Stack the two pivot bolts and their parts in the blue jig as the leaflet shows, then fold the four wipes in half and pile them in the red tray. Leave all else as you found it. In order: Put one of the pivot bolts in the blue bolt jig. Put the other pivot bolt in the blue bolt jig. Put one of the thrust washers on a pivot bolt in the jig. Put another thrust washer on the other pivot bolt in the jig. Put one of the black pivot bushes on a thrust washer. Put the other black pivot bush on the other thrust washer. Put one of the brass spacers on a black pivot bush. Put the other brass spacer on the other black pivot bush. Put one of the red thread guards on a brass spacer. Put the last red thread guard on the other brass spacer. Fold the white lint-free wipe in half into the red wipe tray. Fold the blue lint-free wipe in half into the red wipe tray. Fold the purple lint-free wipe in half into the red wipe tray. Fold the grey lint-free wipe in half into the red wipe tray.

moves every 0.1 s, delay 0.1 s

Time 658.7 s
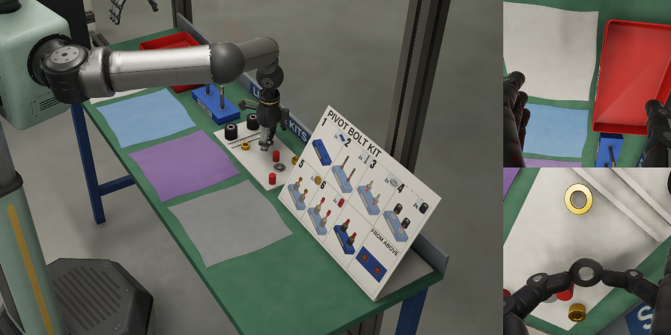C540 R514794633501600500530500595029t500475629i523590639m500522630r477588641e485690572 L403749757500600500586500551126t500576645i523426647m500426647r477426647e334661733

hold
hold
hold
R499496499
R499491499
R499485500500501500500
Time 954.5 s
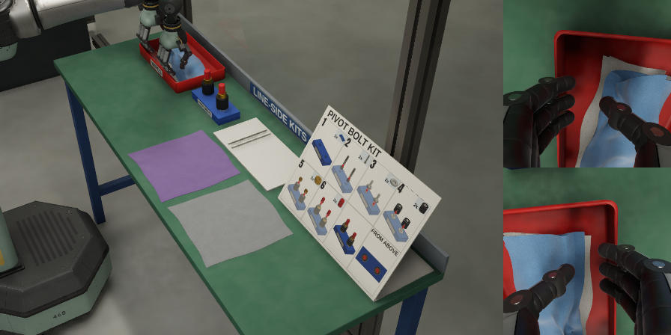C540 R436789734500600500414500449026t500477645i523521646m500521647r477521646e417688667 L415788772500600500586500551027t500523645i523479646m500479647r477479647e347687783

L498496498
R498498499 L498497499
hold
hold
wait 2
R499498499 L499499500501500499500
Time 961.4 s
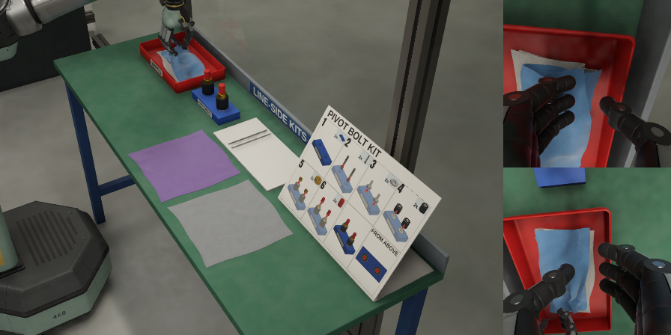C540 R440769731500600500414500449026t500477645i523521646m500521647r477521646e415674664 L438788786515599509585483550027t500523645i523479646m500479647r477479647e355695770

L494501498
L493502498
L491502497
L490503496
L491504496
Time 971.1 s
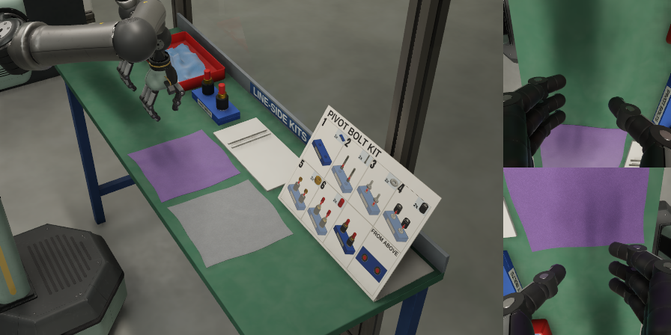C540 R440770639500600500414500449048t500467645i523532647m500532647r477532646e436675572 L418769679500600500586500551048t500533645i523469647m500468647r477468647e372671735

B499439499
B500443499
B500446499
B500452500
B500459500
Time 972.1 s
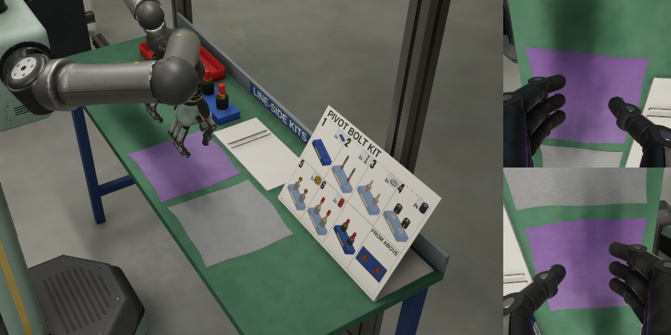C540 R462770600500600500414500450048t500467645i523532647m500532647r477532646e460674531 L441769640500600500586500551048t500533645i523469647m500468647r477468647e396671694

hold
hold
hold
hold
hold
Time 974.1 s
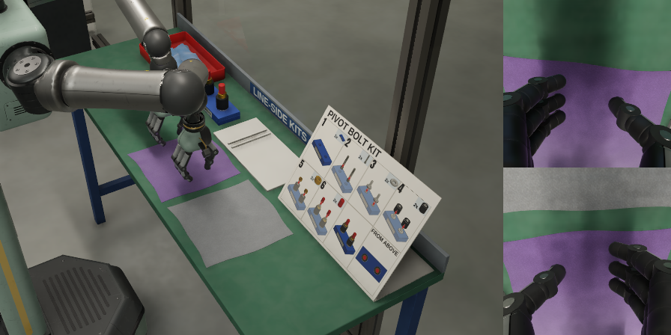C540 R463793600499600499414499450048t500467645i523532647m500532647r477532646e464685535 L441792641500600500586500551048t500533645i523469647m500468647r477468647e400685692

R499514500 L499514500
R498510500500500500500 L498510500
R498506500 L498505500
L499502500
Le501498498
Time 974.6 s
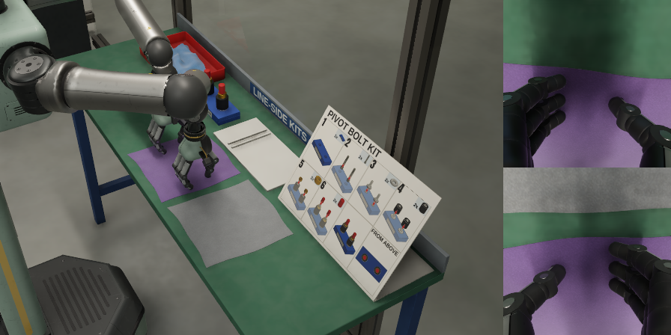C540 R463800600499600500414499450048t500467645i523532647m500532647r477532646e465689537 L441799640500600500586500551048t500533645i523469647m500468647r477468647e401690691

hold
hold
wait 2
R499499501
R499499502
hold
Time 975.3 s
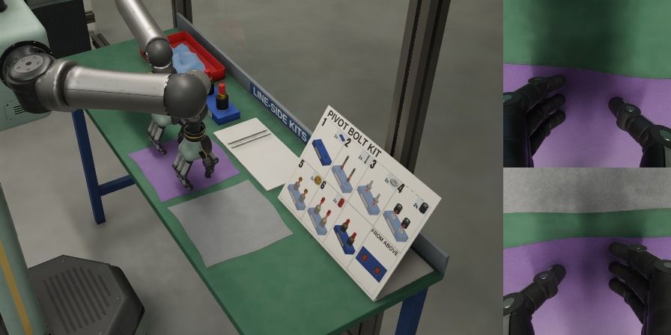C540 R463800600499600500414499450048t500467645i523532647m500532647r477532646e465689538 L441799640500600500586500551048t500533645i523469647m500468647r477468647e401689690

hold
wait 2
R499501500 L499501501
R499502500 L499502501
R499503500 L498503500
R498502500 L498503500
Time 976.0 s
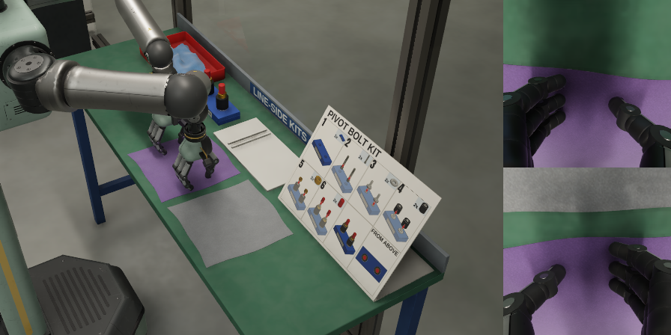C540 R463800601499600500414499450048t500467645i523532647m500532647r477532646e465689538 L441800641500600500586500551048t500533645i523469647m500468647r477468647e401690690

R498503500 L498503500i500499500
Lr500499500
hold
Lm500499500
hold
Ri500500501 Li500498500
hold
Lt500500499r500498500
Rt500504500i500497500m500497500r500497500 Lt500496500i500503500m500503500r500503500
Rt500507500i500493500m500493500r500493500 Lt500493500i500507500m500507500r500507500
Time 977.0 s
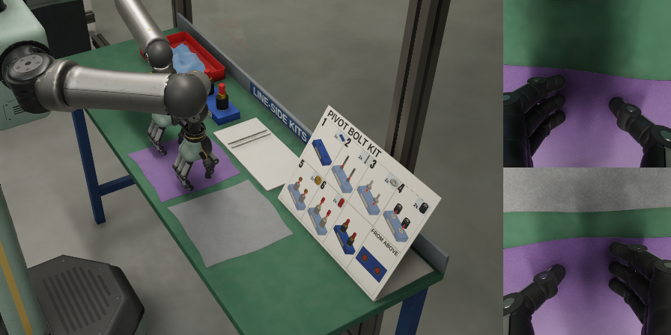C540 R463801601499600499414499450047t500467645i523532646m500532646r477532646e465689539 L441800641500600500586500551048t500534645i523468646m500468646r477468646e401690690

R499502500t500511500i500490500m500490500r500490500 Lt500489500i500510500m500510500r500510500
Rt500513500i500488500m500488500r500489500 Lt500500499i500511500m500512500r500512500
Rt500513500i500492500m500488500r500489500 Lt500502500i500511500m500512500r500512500
Rt500505498i500497499m500497499r500499499 Lt500495499i500501500m500502499r500501500
Rt500513496i500491498m500492498r500494499 L501503502500500500500t500485497i500502499m500505498r500503498
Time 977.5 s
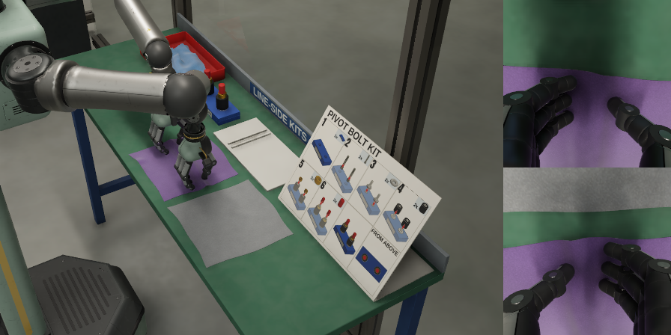C540 R462800600499600499414498450028t500478646i523526647m500523647r477519647e465689539 L440800640500600500586500550038t500532645i523481646m500476647r477479647e401690690

Rt500519492i500487497m500487496r500490497 L501502502t500477494i500505498m500509497r500508497
Rt500520492i500486497m500485496r500489497 Lt500477493i500508497m500510497r500511497
Rr500490497 L499502501t500483494i500509498m500510498r500510498
Rt500509497i500494499m500491498r500493498 Lt500489496i500508498m500508498r500508498
Ri500495499m500492498r500495499 L499501501t500493498i500508499m500507499r500508499
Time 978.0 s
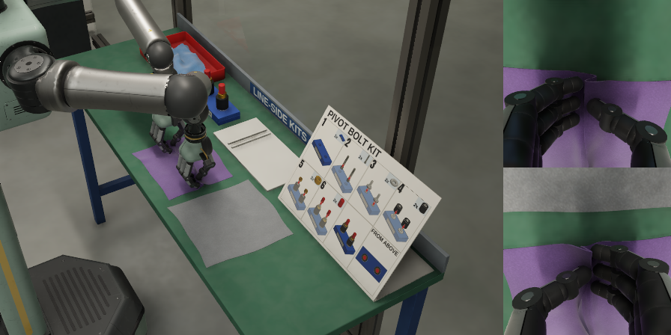C540 R463801601498600500414498450001t500496638i523512644m500514644r477509643e465690538 L441800640500600500586500550003t500508639i523487644m500487644r477487644e401690690

R498502500t500505499i500497500m500492499 Lt500495499i500507499m500506499r500506499
Rt500503500m500493499r500498501 L499501500t500496499i500506499m500505499r500506499
Rt500500501i500502501m500494499r500500501 Lt500497501i500504500m500505500r500504500
Rt500498502i500503502m500496500r500501502 L500502500t500500502i500501501m500503501r500501501
Rt500496503r500502502 Lt500503503i500499502m500502501r500499502
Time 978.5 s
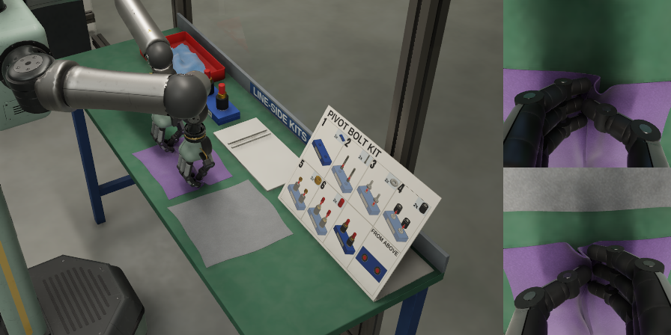C540 R463801601499600500414499450000t500495640i523510644m500513645r477507644e465689538 L441801640500600500586500550000t500503639i523495643m500490644r477495643e401691690

Rt500495502i500503501m500497500 Lt500504503i500498501r500498501
Rt500496502i500502501m500498500r500502501 Lt500505503i500498501m500501501r500498501
Rt500496502r500502501 Lt500505503i500498502r500497502
Rm500499501 Lt500505503i500497502m500500502
R499502500t500497502 L500502500t500505503r500497502
Ri500503501
Rr500502501
Ri500502501
Rt500498501
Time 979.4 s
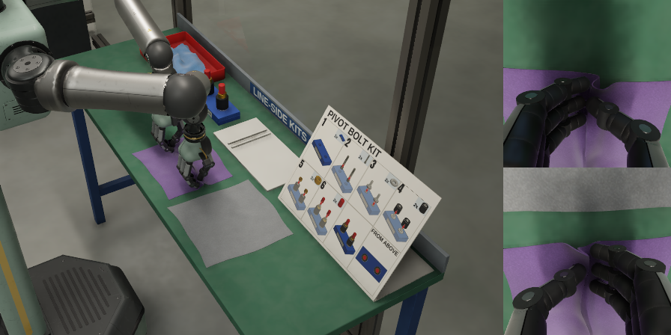C540 R462801600499600500414499450005t500490644i523512646m500512646r477508646e465689538 L441800640500600500586500550000t500508643i523494645m500490645r477493645e401690690

Lt500505502
R500500500t500495501i500504501m500502501r500504501 L500501501t500507502i500495501m500497501r500495501
R500496500t500485502i500513502m500512502r500515502 L500497501t500518503i500484502m500486502r500484502
R499493500t500474501i500521501m500520501r500519501 L499493500t500528503i500476502m500479502r500476502
R498490500t500474500i500521500m500520500r500523500 L497491499t500529501i500473500m500476500r500474500
R497490500i500515499m500517499r500519499 L497491499m500482500r500481500
R497493500m500510499 L497493499m500489499r500489499
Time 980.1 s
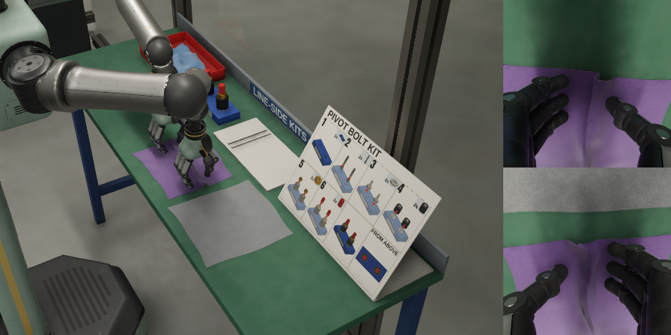C540 R463798600499600500414499450048t500466645i523533647m500532647r477530647e465688537 L441798640500600500586500550047t500533645i523468647m500469647r477468647e401689691

R498497499i500504500 L498496499t500505500
Li500498500
R499499500 L498499499
R498499500
L497499499
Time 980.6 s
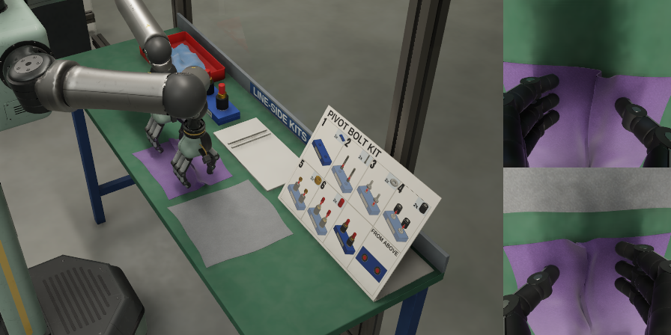C540 R462797600499600500414499450062t500459645i523539647m500539647r477539647e464688537 L440796640500600500586500550062t500541645i523461646m500461647r477461646e401688691

R498499500
R498499499 L498500499
hold
L498499499
hold
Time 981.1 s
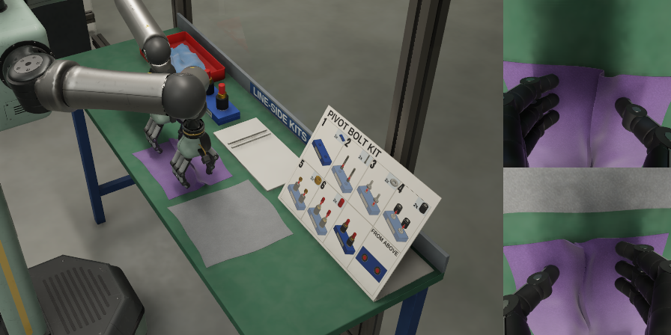C540 R462797600499600500414499450062t500459645i523539647m500539647r477539647e464688536 L440796639500600500586500550062t500541645i523461646m500461647r477461646e401688691

R498499500 L498499500
hold
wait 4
R499499499t500498500i500502500m500502500r500502500 L498499499t500503500i500496500m500496500r500497500
R498498499 L498498498t500504500r500496500
R497498499 L497498498
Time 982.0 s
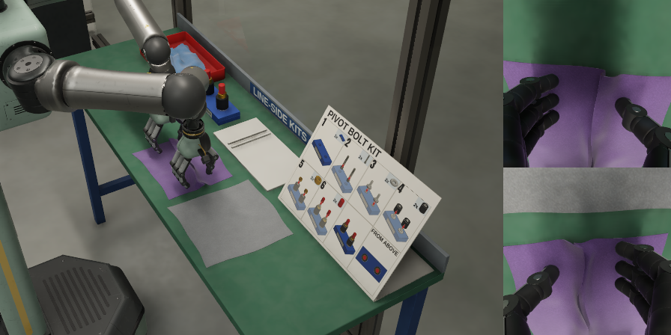C540 R462797599499600500414499450063t500459645i523539647m500539647r477539647e464688536 L440796639500600500586500550063t500541645i523460646m500460647r477460646e401688690

R497498499 L497498499
R497498499499500501500 L497498499
R498498499 L498498499
R498498499500500500500
L498499500
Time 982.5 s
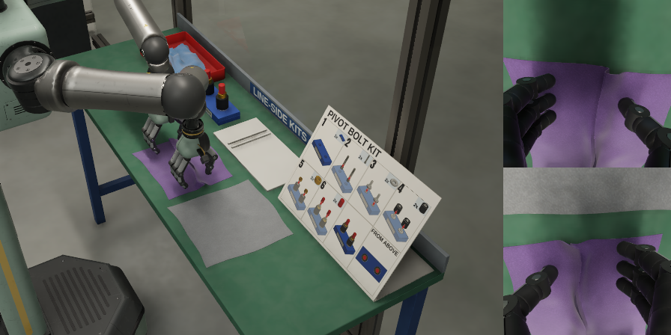C540 R461796599498600499414498450065t500458645i523540647m500541647r477541647e464687536 L439795638500600500586500550069t500544645i523458646m500457646r477457646e401688690

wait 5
L499500501
hold
hold
hold
R499500501
R499502501 L499501500
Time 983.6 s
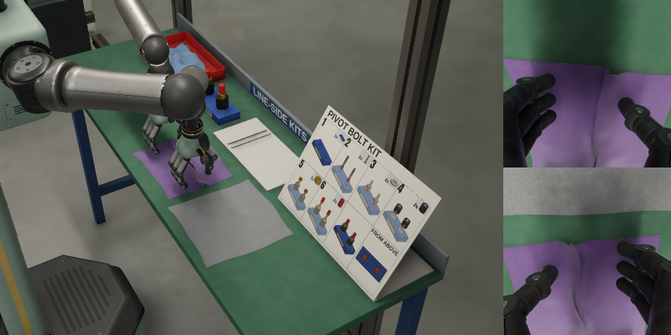C540 R461796598498600499414498450065t500458645i523540647m500541647r477541647e464687535 L439796638500600500586500550069t500544645i523458646m500457646r477457646e401688690

R499503500 L499502500
R499503500 L498503500
R499502500 L499502500
R498502500 L499502500
R498502500 L499502500
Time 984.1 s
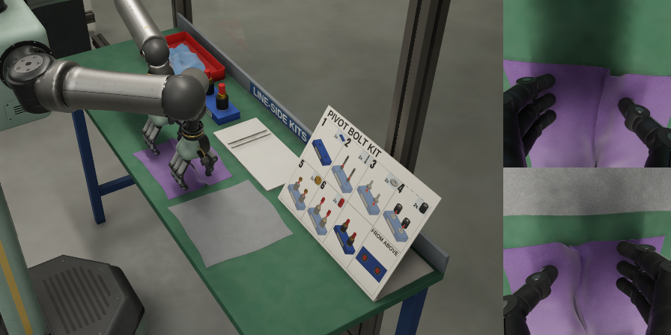C540 R461798598498600499414498450065t500458645i523540647m500541647r477541647e464688536 L439797638500600500586500550069t500544645i523458646m500457646r477457646e401689690

hold
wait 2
Rt500504500i500497500m500497500r500496500 Lt500497500i500504500m500504500r500504500
Rt500507500i500493500m500493500r500493500 Lt500493500i500507500m500507500r500507500
Rt500510500i500490500m500490500r500490500 Lt500490500i500510500m500510500r500510500
Rt500512500i500489500m500489500r500489500 Lt500488500i500511500m500511500r500511500
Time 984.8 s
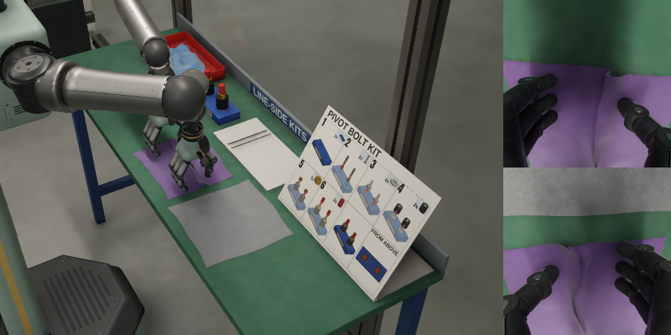C540 R461798598498600499414498450060t500460645i523538647m500538647r477538647e464689536 L439798638500600500586500550064t500542645i523461646m500460647r477460646e401689690

Rt500512500i500488500m500488500r500489500 Lt500488500i500512500m500512500r500512500
Rt500512500i500488500m500488500r500488500 Lt500488500i500512500m500512500r500512500
Rt500503500i500498500m500498500r500498500 Lt500488500i500510500m500511500r500511500
Rt500510498i500495499m500495499r500495499 Lt500494498i500502499m500503499r500502499
Rt500502500i500497500m500497500r500497500 Lt500499500i500501500m500501500r500501500
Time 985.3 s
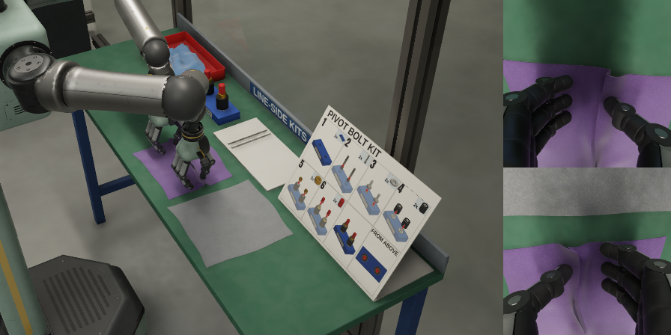C540 R461798598498600499414498450030t500475645i523522647m500523647r477523647e464689536 L439798638500600500586500550031t500526645i523477647m500477647r477477646e401689690

Rt500502500i500498500m500499500r500499500 Lt500498500i500502500m500502500r500502500
Rt500508498i500495499m500495499r500495499 L498500501t500494499m500503500
R499500500t500500501i500499500m500499500r500499500 Lt500486495i500506498m500507498r500506498
R499502500t500504499i500497499m500497499r500498499 L499500500t500499500i500501500m500501500r500501500
R499502500t500498501i500501501m500500501r500500501 L499501500t500497500i500502500m500502500r500502500
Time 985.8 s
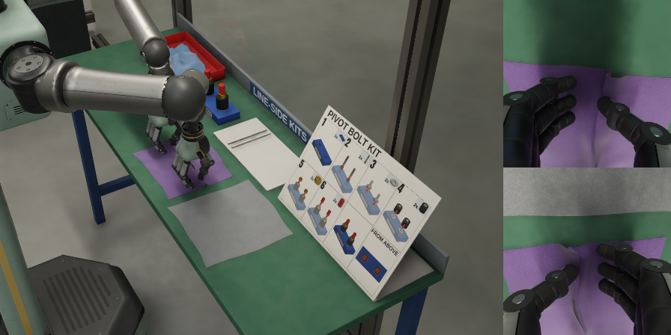C540 R461798598498600499414498450020t500481644i523518646m500519646r477519646e464689536 L439798638500600500586500550019t500518644i523481646m500482646r477481646e401689690

R499502500 L499502500t500505502i500499501m500498501r500499501
R498502500 L499503500
R498503500 L498503500
R498503500 L498502500t500502501
R499502500 L498502500
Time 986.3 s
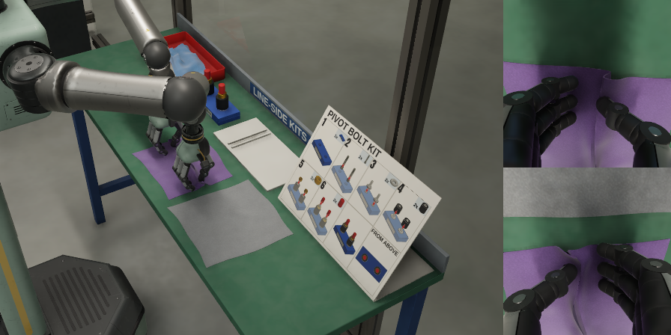C540 R461800598498600499414498450021t500480645i523519647m500519647r477519647e464690536 L439799638500600500586500550020t500519644i523481646m500482646r477481646e402690690

R499503500i500499500 L499503500
L499503500
hold
Rt500499500i500499499m500500499 Lt500502501
hold
R499502500t500498501
Ri500499500r500500499 Lt500503501
hold
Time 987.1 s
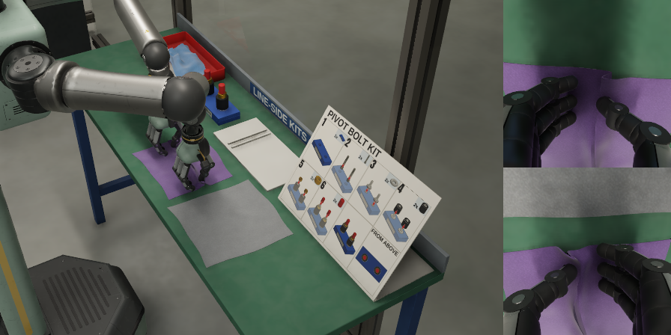C540 R461800598498600499414498450021t500480644i523519646m500519646r477519647e464690536 L439800638500600500586500551020t500519644i523481646m500481646r477481646e402691689

L498502500
R498502500 L498502500499500501500
Lt500503502i500500501
Rt500497501
Rr500500501 Lt500504502
Rt500497502 Li500499500
R499503500
hold
Ri500499501
Lt500504501
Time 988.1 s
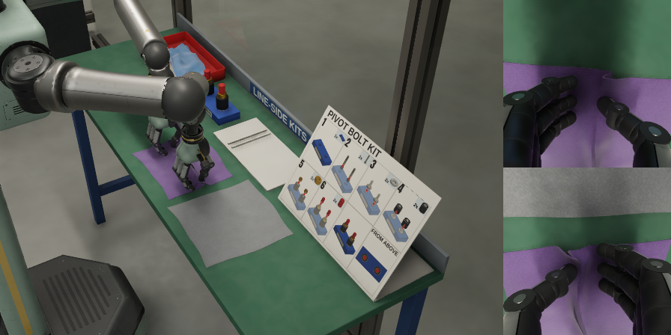C540 R461800598499600499414499450021t500480645i523519647m500519646r477519647e464690536 L439800638500600500586500551021t500520645i523481647m500481646r477481646e402691690

R498501500t500492501i500502500m500503500r500503499 L499500501t500508501i500497500m500496500r500497500
R498497500t500488501i500507500m500507501r500506500 L499496501t500512501i500493500m500493500r500493500
R499493500t500483501i500513500m500510501r500510500 L499493501t500517500i500490500m500490500r500490500
R499492501t500484499i500513500m500511500r500511500 L499492501i500489499m500489500r500489500
R498493501t500490499i500511500m500511500r500512500 L499493501t500509499i500489500m500489500r500488500
R498494502t500492499i500510500m500512500r500511500 L499494501t500507499i500489500m500489500r500488500
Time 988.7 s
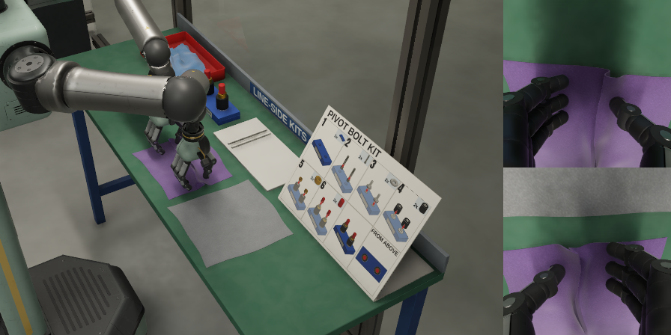C540 R461799598498600499414498450044t500466646i523529647m500528647r477528647e464689535 L439798638499600500586501551045t500534645i523472647m500472646r477472646e401689690

R499496501t500492500i500510500m500512500r500511500 L500496502t500508500i500488500m500488500r500488500
R500498501t500494500m500508500 Lt500509500i500490500m500490500r500490500
hold
R499499501 L499500501t500504500
R499499501 L499499502
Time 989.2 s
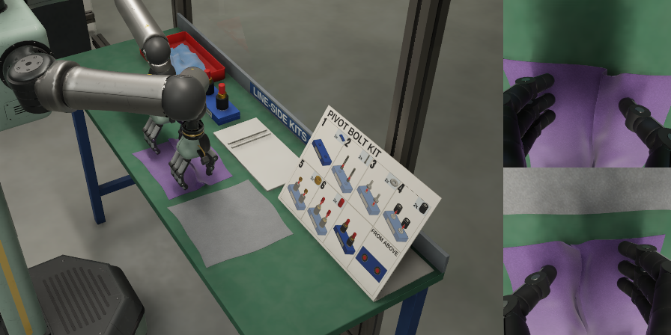C540 R461797599498600499414498450068t500456645i523542647m500542647r477542647e464688535 L439796639499600500586501551072t500546645i523456647m500456647r477456646e401688691

L499499502
R499500501
R499500501 L500500501
R499499501
R499499501 L499499501
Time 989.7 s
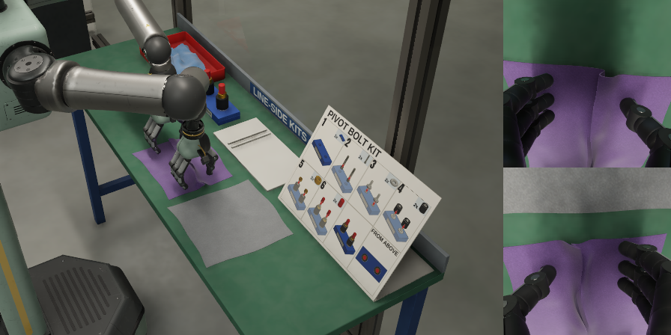C540 R461797599498600499414498450069t500456645i523542647m500542647r477542647e464688536 L440796639499600500586501551073t500546645i523455647m500456646r477455646e401688691

R499499501 L499499501
hold
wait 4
R499502500 L498502500
R499504500 L498505500
R499506500 L499507500
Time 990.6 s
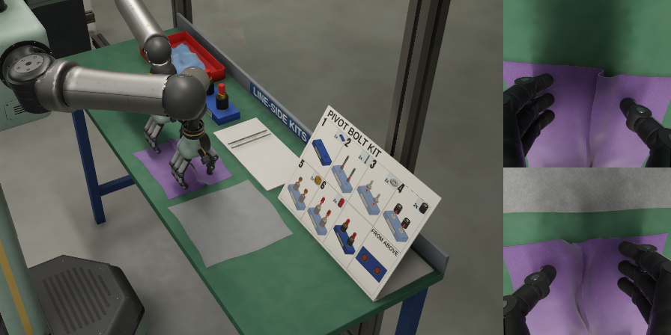C540 R462798599498600499414498450069t500456645i523542647m500543647r477542647e464689536 L440796639499600500586501551073t500546645i523455647m500456646r477455646e401689691

R499505501 L499506500
R498503501 L499504500
R498500500
hold
hold
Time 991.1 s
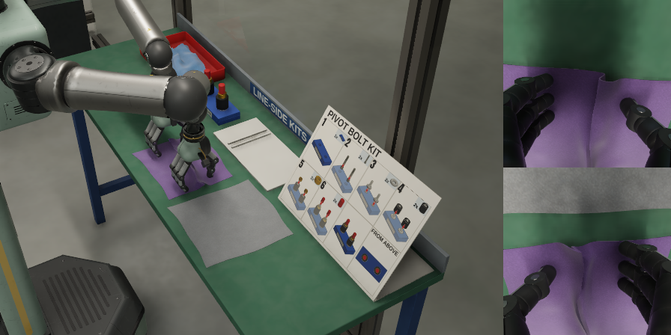C540 R462800600498600499414498450069t500456645i523542647m500543647r477542647e465690537 L440799639499600500586501551073t500546645i523455647m500456646r477455646e401690690

hold
R499500500 L499500501
R499502500 L499502501
R498503500 L498503500
R498503501i500501500 L498502500
L498503500
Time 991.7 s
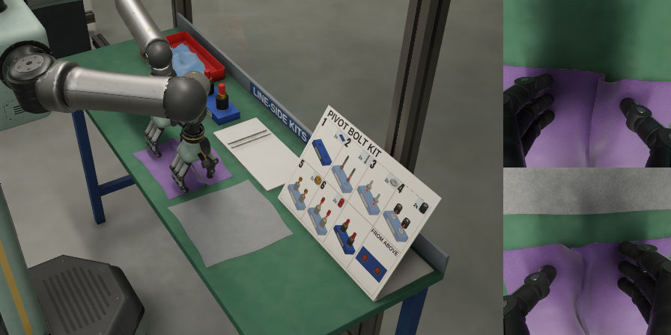C540 R462800599498600499414498450069t500456645i523542647m500543647r477542647e465690537 L440800639500600500586501551073t500547645i523456647m500456646r477455646e401691690

Li500499500
hold
Rm500501500 Lm500499500
Ri500502500
Rt500499500 Li500498500
Rt500501500i500499500m500499500r500498500 Lt500498500i500502500m500502500r500502500
Rt500505500i500495500m500495500r500495500 Lt500495500i500505500m500505500r500506500
R498502500t500509500i500491500m500491500r500491500 L499502500t500491500i500509500m500509500r500509500
Rt500512500i500488500m500489500r500489500 Lt500488500i500512500m500512500r500512500
Rt500501500i500488500m500488500r500488500 Lt500500501i500512500m500512500r500512500
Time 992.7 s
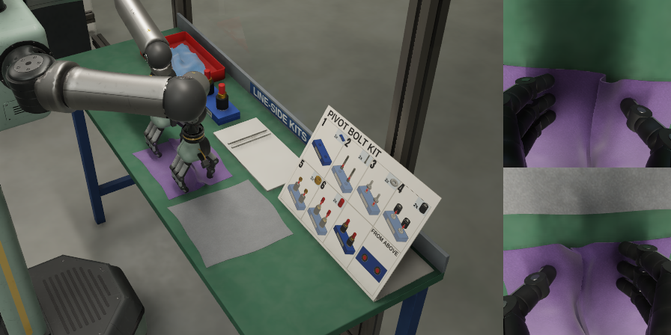C540 R461800599499600499414498450065t500456645i523541647m500540647r477539647e465690537 L440800639500600500586500551070t500546645i523458646m500458646r477458646e401691690

R499502500t500498500i500488500m500488500r500488500 Lt500502500i500512500m500512500r500512500
Ri500501500m500488500r500488500 Li500512500m500512500r500512500
Rt500507499i500498499m500499499r500499499 Li500512500m500511500r500512500
Rt500517498i500493499m500496499r500498499 Li500510500m500505500r500508500
Rt500525495i500489498m500492497r500494497 Li500505500m500505500r500500499
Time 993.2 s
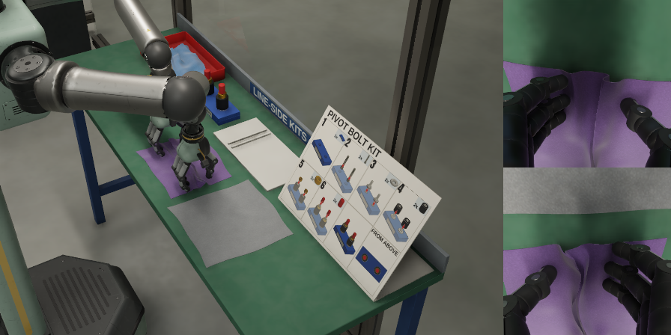C540 R461800599498600499414498450052t500457645i523535647m500527647r477524647e465690537 L439800639499600499586501550054t500547645i523472647m500475647r477469647e401691690

Rt500525495i500487498m500490498r500492498 Li500501500m500501500r500502499
R498502500t500520495i500487498m500489498r500490498 L500502502t500491500i500505499m500505499r500506499
R500502501t500513496i500486498m500490498r500491498 Lt500482498i500510497m500509497r500510498
Rt500510498i500486499m500491499r500491499 Lt500476496i500513496m500512496r500512497
Rt500507499i500485498m500493499r500493499 Lt500478496i500512497m500512497r500511498
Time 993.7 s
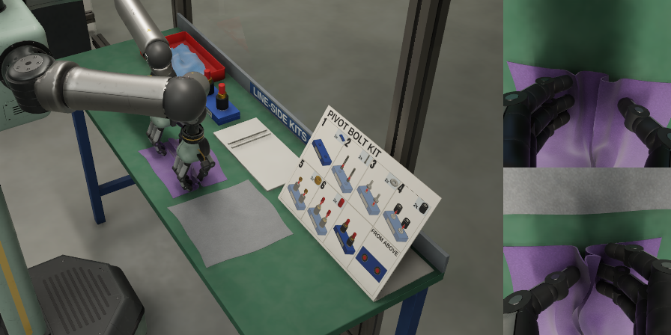C540 R461801599497600499414497450012t500485639i523527645m500515644r477515644e465691537 L440800639499600500586501551043t500541645i523478646m500480646r477475646e401691690

Rt500506500i500485498m500494500r500494500 L498502500t500481496i500511498m500511498r500511498
Rt500503500i500487498 Lt500486497i500510499m500510499r500510499
Rt500499502i500490499m500498500r500499501 L499501500t500489497i500509499m500509499r500509499
R500502501t500496503m500498501r500500502 L499501500t500493499i500508500m500508500r500507500
Rt500495503i500497501m500499501r500501502 L500502501t500499501i500505501m500506501r500504501
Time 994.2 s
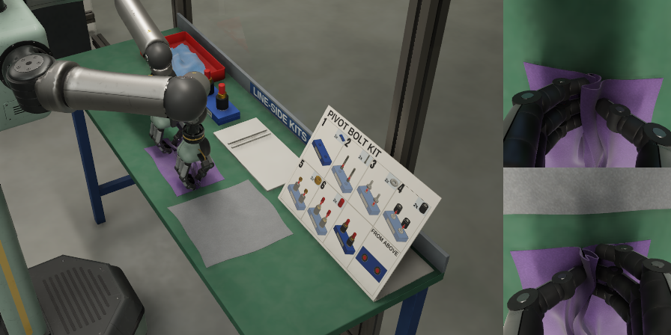C540 R461801599498600499414497450002t500490640i523517645m500510644r477507643e465691538 L440801639499600500586501551005t500517640i523494643m500495643r477491643e401691690

Rt500495503r500501502 L500503501t500502502i500502502m500505501r500501502
Rt500496502i500498501 Lt500503502
Rt500496502m500500501r500502501 L501503502t500503502m500503501
L501503502t500503502i500500501r500500501
L501503502t500503501
R501502501 L501502502t500503501
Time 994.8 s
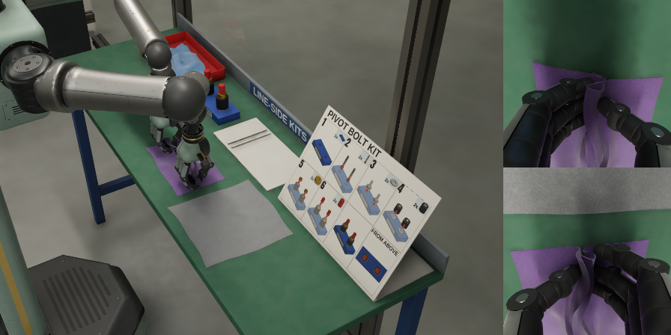C540 R461801599498600499414497450006t500485643i523516646m500509646r477507645e465691538 L439800639499600500586501550005t500521643i523498645m500497646r477494646e401691690

Rt500496501i500499501
Li500499501
Rt500497501 Lt500503501m500502500
Rr500501501 Lr500499501
R500502501
Rm500500501
Lm500502500
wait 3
Rt500503499i500496499m500498499r500499499 Lt500498500i500501500m500504499r500502499
Rt500508497i500494498m500496498r500496498 Lt500492498i500504499m500507498r500504498
Rt500513495i500491497m500493497r500494497 Lt500487496i500507497m500509497r500507497
Rt500512495r500494498 L501502502t500487495i500507497m500510496r500507497
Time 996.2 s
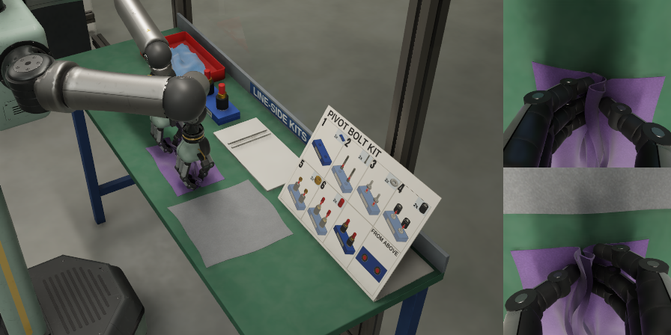C540 R461801599498600499414497450005t500485643i523516646m500508646r477507645e465691537 L439800639499600499586501550005t500521644i523499646m500498646r477495646e401691690

Ri500491498m500495498 Lt500489496i500506497m500510496r500506498
Rm500494498
Rt500508497r500498500 Li500504499
Ri500496499m500493498
Lt500490497
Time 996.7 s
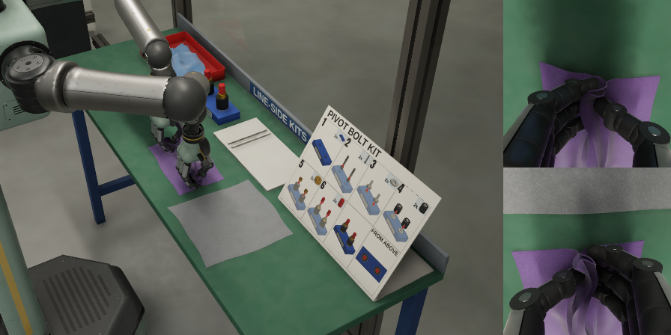C540 R461801599498600499414498450000t500490642i523508644m500507645r477502644e465691537 L440800639499600499586501550001t500516643i523503644m500497647r477501644e401691690

Rt500508497i500497500m500492498r500498500 Li500504498r500503499
Lt500490496
Rt500509496r500497499 Lr500504499
Ri500497499m500491498
Lt500490496
R500500501 L500502501
R500499501m500490497 L500500501
R500496501t500510496r500497499 L500497501i500504498
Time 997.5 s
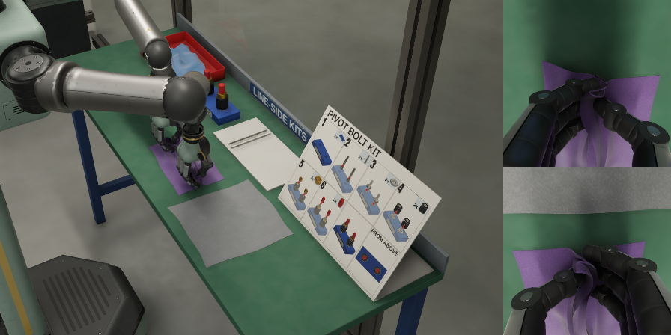C540 R461801599498600499414498450000t500491642i523504644m500507646r477500644e465690537 L440799639499600499586501550001t500516643i523504644m500497647r477501645e401691690

R499492500 L500493501
R498487500i500499500 L499488501t500490496
R498484500m500489496 L498485500t500490496
R498482501500500499500t500510496i500498500r500498499 L498483500
R498482501 L499483500
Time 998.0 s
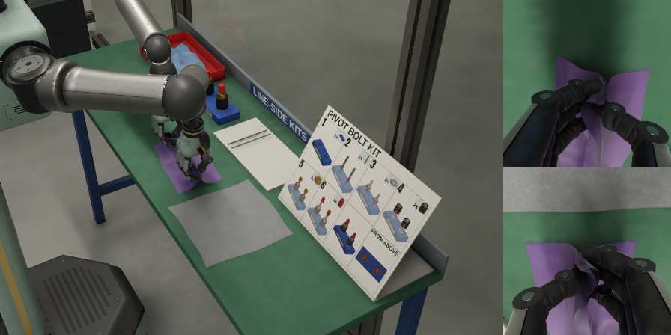C540 R461796600498600499414498450000t500492642i523503644m500508647r477499644e464688536 L440795639499600500586501551000t500515643i523507643m500498647r477504644e401688691

R499482501m500488495r500498499 L499483500
R500482501t500510495r500497499 L499483501
R499483502m500487495 L500483502
R499483503 L500483503
R499483504 L500482504
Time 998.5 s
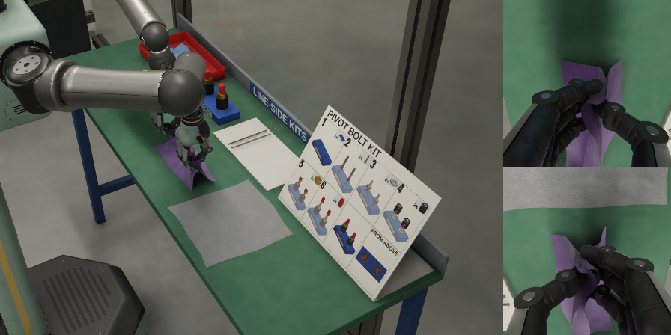C540 R462786600499600499414499450000t500492643i523502644m500508647r477497643e463684534 L440785639499600500586501551000t500515643i523507643m500498647r477504643e400683692

R500483504i500499500 L500483504501499500500
R501482504501499499500e498489501 L500483504
R500483504 L500484504
R500485504 L500486504
R499487503t500511495 L500488503
